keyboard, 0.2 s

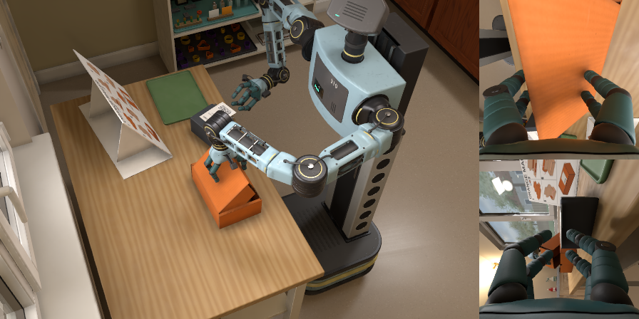R 12 1399 1426, -72 0 -70, 0 100 0, 20, tips 19 -18 131, 19 18 131, -19 18 131, -19 -18 131. L -23 1342 1060, 11 99 5, -89 12 -43, 80, tips 19 44 131, 19 -52 132, -19 -53 132, -19 45 131. Base. Camera 1477, 1 77 63, 100 -1 0

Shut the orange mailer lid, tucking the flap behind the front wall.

L> x15 thumb 0 3 0 index 0 6 -1 middle 0 6 -1 ring 0 2 0
